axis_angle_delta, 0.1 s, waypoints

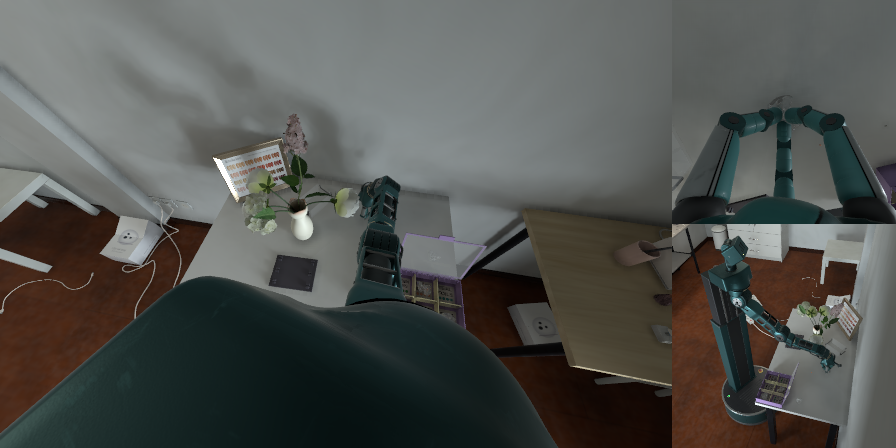R 586 267 38, 0 0 -100, -47 -88 0, 5, tips 0 -11 151, 9 5 151, -9 5 150. Base. Head 38 58. Camera 85 43 809, 42 33 -85, 62 -79 0

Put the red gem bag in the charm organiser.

position: 0.0 0.0 2.9; rotation: -0.36 -0.59 0.72 0.2; gripper: 0.2; thumb: 0.0 0.0 -0.1; index: -0.2 -0.1 -0.1; middle: 0.2 -0.1 -0.1
base: 0.0 0.0 0.0
head: -0.3 -0.1
